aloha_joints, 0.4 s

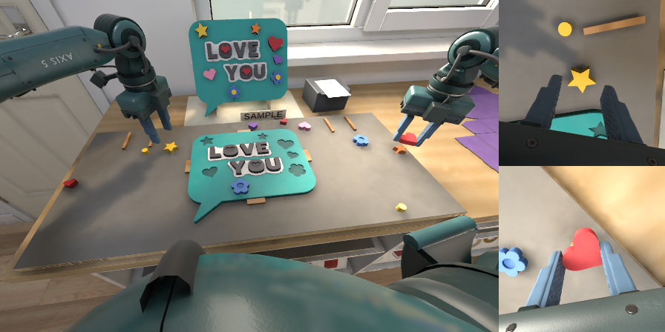R joints 108 90 -102 97 -89 95 -132, 368 -524 61, 0 0 -100, -66 -75 0, 39. L joints 98 17 -96 69 -81 90 -72, 553 79 76, 0 -1 -100, 84 -55 1, 43. Torso joints 264. Base. Head -16 48. Camera 105 -22 391, 64 -19 -74, -28 -96 0
[1.716, 0.302, -1.668, 1.202, -1.418, 1.564, -1.257, 0.40, 1.884, 1.575, -1.789, 1.692, -1.560, 1.665, -2.298, 0.35, 0.264, 0.000, 0.000, 0.000, -0.286, 0.836]

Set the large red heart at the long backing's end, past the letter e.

[1.718, 0.299, -1.672, 1.200, -1.421, 1.568, -1.256, 0.40, 1.862, 1.577, -1.801, 1.694, -1.564, 1.631, -2.299, 0.33, 0.264, 0.000, 0.000, 0.000, -0.285, 0.836]
